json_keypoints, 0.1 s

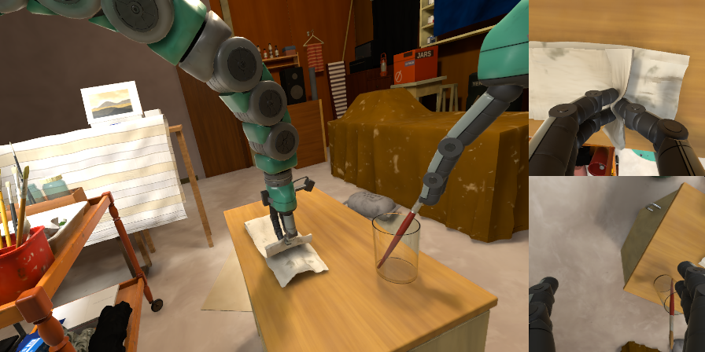R 680 -195 261, 0 0 -100, -24 97 0, 126, tips 0 -75 146, 12 74 147, -12 74 147. L 662 185 58, 2 9 -100, -22 -97 -9, 0, tips 0 6 145, 12 -6 147, -12 -7 146. Camera 417 -241 374, 43 85 -30, 85 -50 -18
{"right": {"points": [680.0, -195.1, 380.6, 697.8, -266.0, 260.7, 662.2, -124.2, 260.6], "thumb": [0.0, -74.9, 145.6], "index": [11.5, 73.6, 146.7], "middle": [-11.5, 73.6, 146.7]}, "left": {"points": [660.2, 174.4, 177.1, 660.1, 175.0, 56.7, 664.6, 194.4, 58.4], "thumb": [0.0, 6.1, 145.3], "index": [11.5, -6.1, 147.2], "middle": [-11.5, -6.8, 145.7]}}

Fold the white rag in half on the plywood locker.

{"right": {"points": [679.9, -195.9, 380.7, 697.6, -266.7, 260.7, 662.1, -125.0, 260.7]}, "left": {"points": [658.9, 168.8, 172.1, 659.1, 169.0, 51.7, 663.6, 188.5, 53.4], "thumb": [0.0, -9.7, 137.5], "index": [11.5, 7.2, 140.9], "middle": [-11.5, 2.9, 141.2]}}
